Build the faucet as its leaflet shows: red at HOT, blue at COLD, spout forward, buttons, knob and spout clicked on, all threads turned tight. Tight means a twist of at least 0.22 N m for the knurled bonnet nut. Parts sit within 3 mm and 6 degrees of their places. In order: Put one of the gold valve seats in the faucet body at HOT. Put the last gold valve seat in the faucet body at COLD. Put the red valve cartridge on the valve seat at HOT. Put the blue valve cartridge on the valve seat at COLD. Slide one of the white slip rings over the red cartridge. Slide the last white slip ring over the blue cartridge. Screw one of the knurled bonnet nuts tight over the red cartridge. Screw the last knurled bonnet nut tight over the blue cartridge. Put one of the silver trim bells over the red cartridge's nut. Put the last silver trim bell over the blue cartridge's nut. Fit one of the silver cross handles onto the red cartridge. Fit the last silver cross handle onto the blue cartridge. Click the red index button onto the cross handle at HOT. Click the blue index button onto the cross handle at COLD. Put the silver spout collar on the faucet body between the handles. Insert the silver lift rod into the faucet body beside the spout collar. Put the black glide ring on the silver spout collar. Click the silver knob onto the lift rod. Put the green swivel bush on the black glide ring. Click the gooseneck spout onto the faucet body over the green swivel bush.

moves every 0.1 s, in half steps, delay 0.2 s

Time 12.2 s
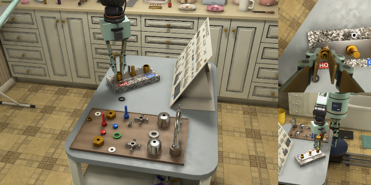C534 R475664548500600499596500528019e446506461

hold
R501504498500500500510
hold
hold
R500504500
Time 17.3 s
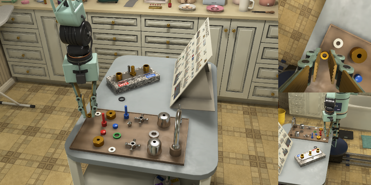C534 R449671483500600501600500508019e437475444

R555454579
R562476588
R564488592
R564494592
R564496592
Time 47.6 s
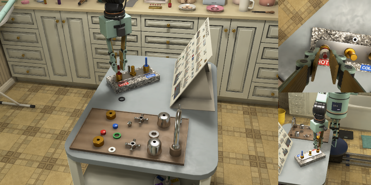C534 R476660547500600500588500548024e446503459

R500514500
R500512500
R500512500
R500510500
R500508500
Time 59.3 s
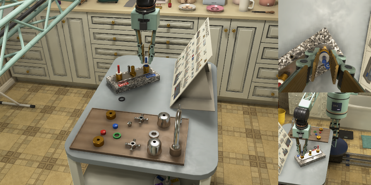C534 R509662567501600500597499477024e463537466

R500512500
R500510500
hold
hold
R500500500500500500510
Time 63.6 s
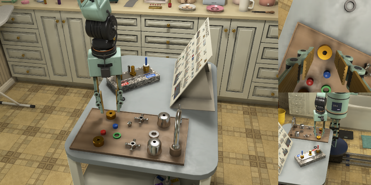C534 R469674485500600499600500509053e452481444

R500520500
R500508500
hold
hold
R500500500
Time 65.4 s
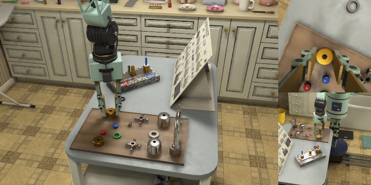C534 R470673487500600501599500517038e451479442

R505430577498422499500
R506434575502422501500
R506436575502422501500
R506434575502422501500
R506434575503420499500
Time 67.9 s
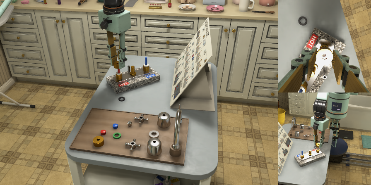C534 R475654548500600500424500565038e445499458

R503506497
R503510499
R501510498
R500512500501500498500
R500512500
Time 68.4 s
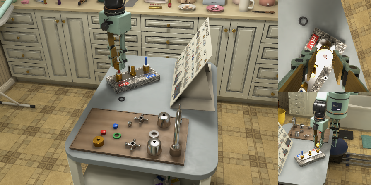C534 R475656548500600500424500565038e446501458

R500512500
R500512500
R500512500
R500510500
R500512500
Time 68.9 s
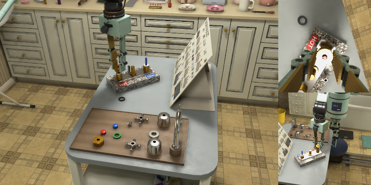C534 R475659548500600500424500565038e446502459

R500512500
R500512500
R500510500
R500510500
R500512500
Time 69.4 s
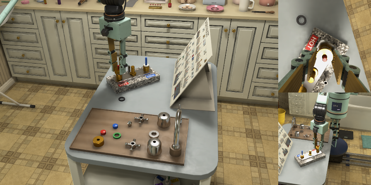C534 R475662548500600500424500565038e446504460

R500512500
R500510500
hold
R500500500500500500500
hold
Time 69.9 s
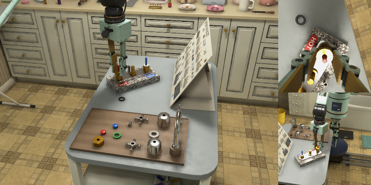C534 R475664548500600501424500565038e446505460

hold
hold
hold
hold
hold
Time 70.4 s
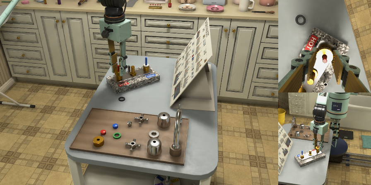C534 R475664548500600500424500565038e446505460

R499502502
hold
R501502503
R501500503
hold
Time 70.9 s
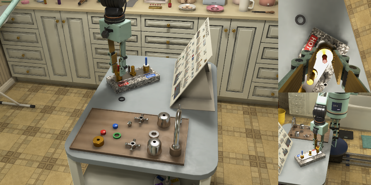C534 R475664548500600500424500565038e446505461

hold
R500502500
R500506500
R500506500
R500500500500500500500
R500496500
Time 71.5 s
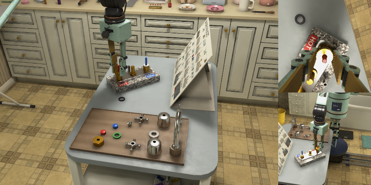C534 R475665548500600500424500565038e446506461

hold
hold
hold
hold
R500498500500506500500
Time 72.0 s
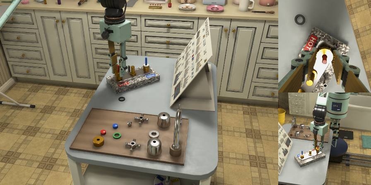C534 R475665548500600500424500565038e446506461

R500500500500534500500
R500500500500564500500
R500500500500582500500
R500500500500584500500
R500500500500584500500
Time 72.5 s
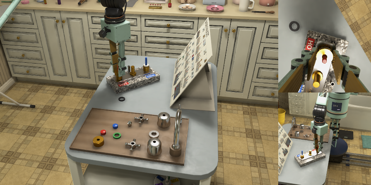C534 R475665548500600500454500589038e446506461

R500500500500584500500
R500500500500584500500
R500498500500584500500
R500498500500584500500
R500500500500584500500
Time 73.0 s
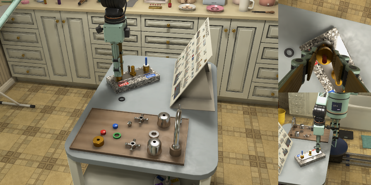C534 R475665548500600500528500596038e446506461

R500500500500584500500
R500500500500584500500
R500498500500584500500
R500500500500584500500
R500500500500584500500
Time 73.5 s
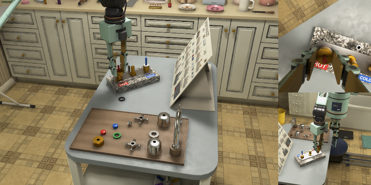C534 R475665548500600500587500550038e446506461

R500500500500584500500
R500498500500584500500
R502498501500586500500
R502500501500586500500
R500500500500584500500
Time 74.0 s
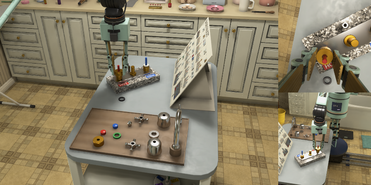C534 R475665548500600500597500475038e446506461

R499500502500584500500
R500500500502584496500
R500500500502584496500
R502498501500570500500
R502500501499548502500
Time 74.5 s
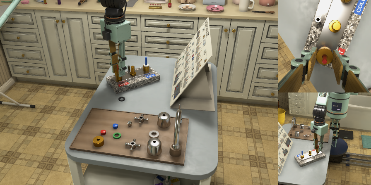C534 R475665548500600501553500415038e446505461

R500500500500534500500
R500500500501528498500
R503502503502528495500
R502500501503528497500
R503496503499528502500
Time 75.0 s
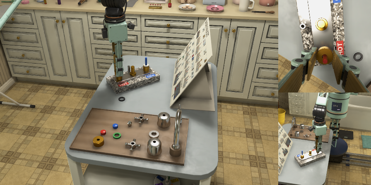C534 R475665548501600500520500402038e446506461

R503496503499528502500
R504496502500546500500
R504496502500568500500
R504496502500576500500
R504496502500558500500
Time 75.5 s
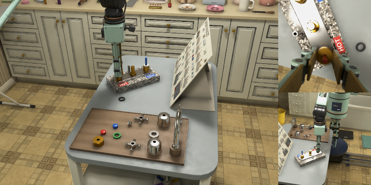C534 R475665548500600500481500402038e446506461

R504496502500538500500
R504496502500528500500
R504496502500528500500
R504496502500528500500
R502496501500528500500
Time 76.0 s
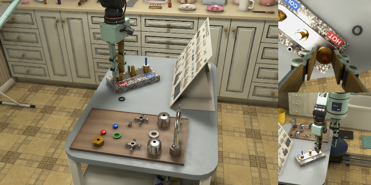C534 R475665548500600500446500416038e446506461

R502496501500528500500
R504496502500538500500
R504496502500560500500
R504496502500576500500
R502496501500566500500
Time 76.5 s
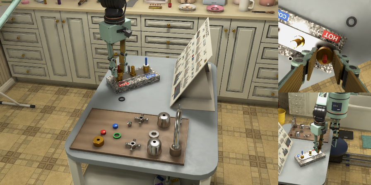C534 R475665548500600500420500440038e446506461

R502496501500544500500
R502496501500530500500
R502496501500528500500
R502496501500528500500
R502496501500528500500
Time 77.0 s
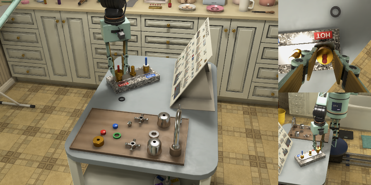C534 R475665548500600500402500478038e446506461

R502496501500528500500
R502496501500526500500
R502496501500516500500
R502496501500506500500
hold
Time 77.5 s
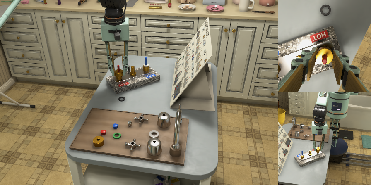C534 R475665548500600500400500501038e446506461

hold
R500500500500498500500
hold
hold
hold
R500500500500500500512
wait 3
R500500500500490500500
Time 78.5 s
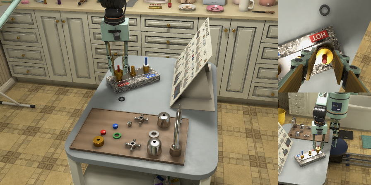C534 R475665548500600500400500501050e446506461

R500498500500458500500
R502496501500430500500
R502496501500416500500
R502498501500416500500
R500500500500416500500
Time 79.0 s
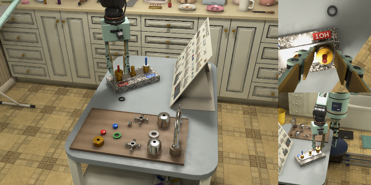C534 R475665548500600500406500467050e446506461

R500500500500416500500
R500500500500414500500
R500500500500414500500
R500500500500416500500
R500500500500416500500
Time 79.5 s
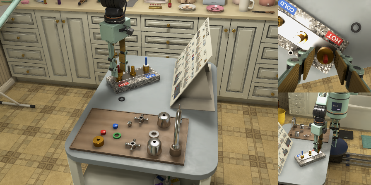C534 R475665548500600500455500411050e446506461

R500500500500416500500
R500500500500416500500
R500500500500416500500
R500500500500416500500
R500500500500416500500
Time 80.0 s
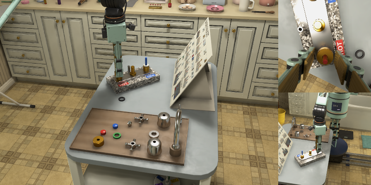C534 R475665548500600500530500405050e446506461

R500500500500416500500
R500500500501416498500
R500500500501416498500
R500500500500416500500
R500500500498416499500
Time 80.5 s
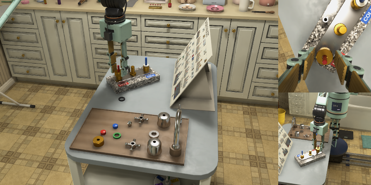C534 R475665548500600501588500452050e446506461

R500500500498416499500
R500500500500416500500
R500500500500416500500
R501500498500416500500
R500500500500416500500
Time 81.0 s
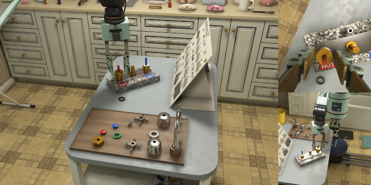C534 R475665548500600500597500526050e446506461

R500500500500416500500
R500500500500416500500
R500500500500416500500
R500500500500416500500
R500500500500416500500
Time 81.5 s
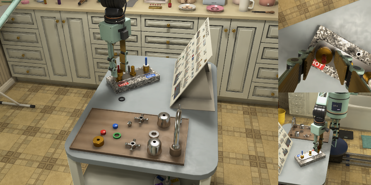C534 R475665548500600500551500586050e446506461

R500500500500416500500
R500500500500416500500
R500500500500416500500
R500500500500416500500
R500500500500416500500
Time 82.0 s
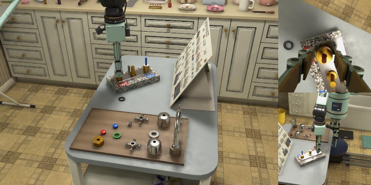C534 R475665548500600500478500597050e446506461

R500502500500418500500
R500500500500436500500
R500498500500458500500
R500500500500480500500
R500500500
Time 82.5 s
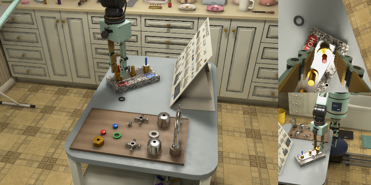C534 R475665548500600500422500562050e446506461

R500500500500500500500
R500500500500500500460
R500500500500500500460
R500500500500500500460
R500500500500500500461
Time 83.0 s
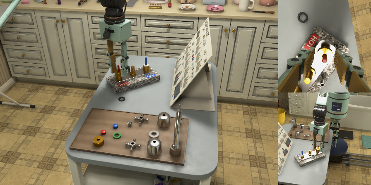C534 R475665548500600500418500557043e446506461

hold
hold
R500500500500536500500
R500500500500570500500
R500500500500586500500
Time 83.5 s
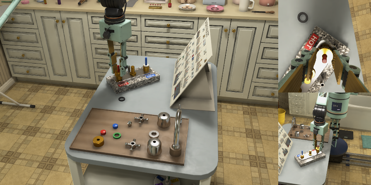C534 R475665548500600500419500559038e446506461

R500500500500586500500
R500500500500586500500
R500500500500586500500
R499500502500586500500
R499500502500586500500
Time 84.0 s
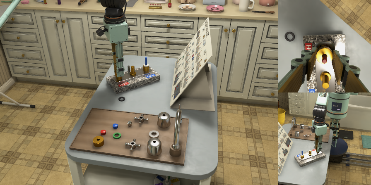C534 R475665548500600500483500599038e446506461

R499500502500586500500
R501500503500586500500
R501500503500586500500
R501500503500586500500
R501500503500586500500
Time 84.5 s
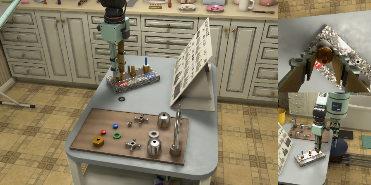C534 R475665548500600500557500582038e446506461

R501500503500586500500
R500498504503586499500
R500498504503586499500
R500498504502586501500
R503498503500586500500
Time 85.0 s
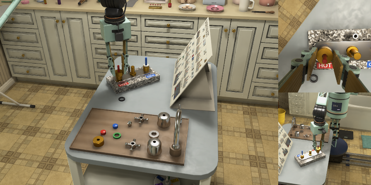C534 R475665548500600500598500518038e446506461

R503498503500586500500
R503498503501586498500
R501498503501586498500
R501498503501586498500
R503498503501586498500
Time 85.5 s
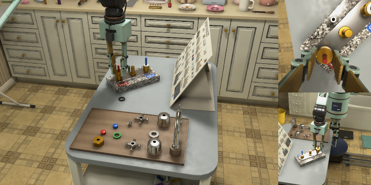C534 R475665548500600500582500443038e446506461

R503498503501586498500
R503498503501586498500
R503498503500586500500
R503498503500586500500
R504498502501586498500
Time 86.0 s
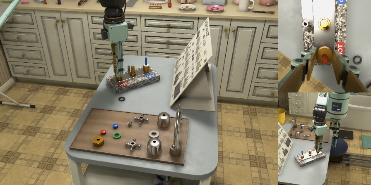C534 R475665548500600500519500402038e446506461

R504498502501586498500
R504498502500586500500
R504498502502588501500
R502498501501586498500
R502498501500586500500
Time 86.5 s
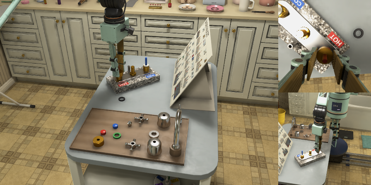C534 R475665548500600500444500417038e446506461

R502498501500586500500
R502498501503586499500
R502498501501586498500
R502498501500564500500
R502498501500532500500
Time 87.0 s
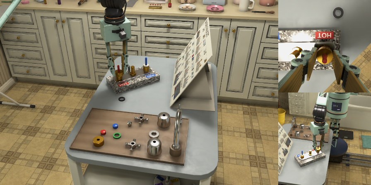C534 R475665548500600500402500481038e446506461

hold
hold
R502498501501498498512
hold
hold
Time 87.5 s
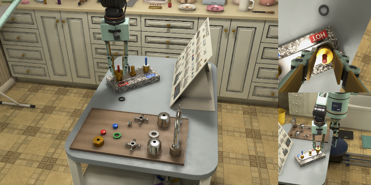C534 R475665548500600500400500503038e446506461

R500498500500500500500
hold
R500500500500478500500
R500500500500446500500
R500500500500422500500
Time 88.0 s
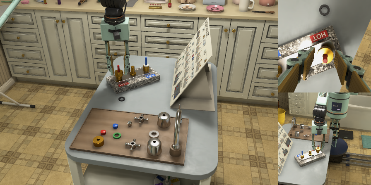C534 R475665548500600500400500502050e446506461

R500500500500416500500
R500500500500414500500
R500500500500414500500
R500500500500416500500
R500500500500416500500
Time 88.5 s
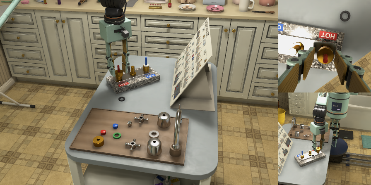C534 R475665548500600500423500436050e446506461

R500500500498416499500
R501500498498416499500
R500500500500416500500
R500500500500416500500
R500500500500416500500
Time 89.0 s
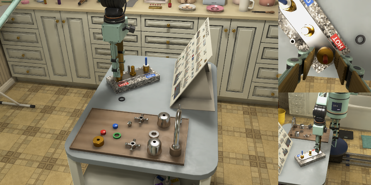C534 R475665548500600500488500401050e446506461

R500500500500416500500
R500500500500416500500
R500500500500416500500
R500500500500416500500
R500500500500416500500
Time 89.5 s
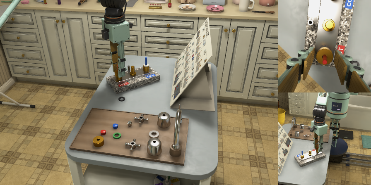C534 R475665548500600500561500420050e446506461

R500500500500416500500
R500500500500416500500
R500500500500416500500
R500500500500416500500
R500500500500414500500
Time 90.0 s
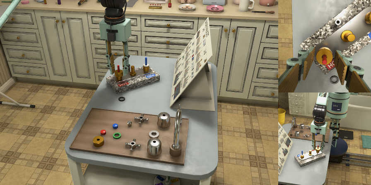C534 R475665548500600500599500485050e446506461

R500500500500416500500
R500500500501416498500
R500500500501416498500
R500500500500416500500
R500500500498416499500
